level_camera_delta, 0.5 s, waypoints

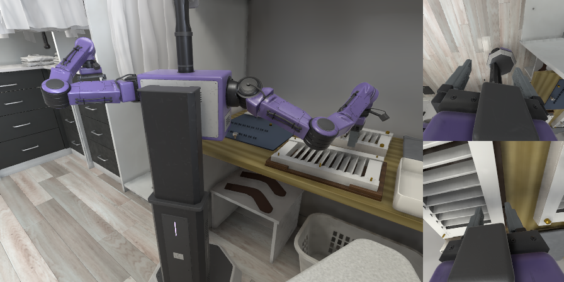R 610 428 937, 0 100 0, 61 0 79, 49. L -591 238 1178, 0 100 0, 82 0 57, 94. Base. Camera 528, -1 40 92, 100 2 0

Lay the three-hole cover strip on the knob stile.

R500488501500500501500 L500500500
